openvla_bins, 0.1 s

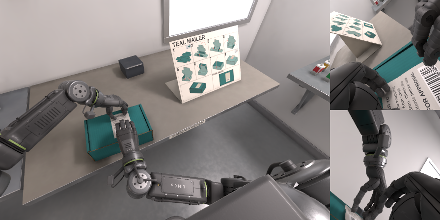R -155 73 554, -30 -29 91, -17 -92 -35, 30, tips 12 17 104, 18 60 105, 4 60 105, -10 60 102, -23 61 92. L -190 21 632, 2 65 76, -82 44 -36, 29, tips 15 -19 105, 17 -61 105, 3 -61 105, -10 -62 102, -23 -63 92. Base. Camera 582, 0 -66 -75

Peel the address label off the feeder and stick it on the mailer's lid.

128 128 128 128 128 128 93 128 129 128 128 128 128 128 128 128 128 128 128 128 128 128 128 128 128 128 128 128 97 127 128 128 128 128 128 128 128 128 128 128 128 128 128 128 128 128 128
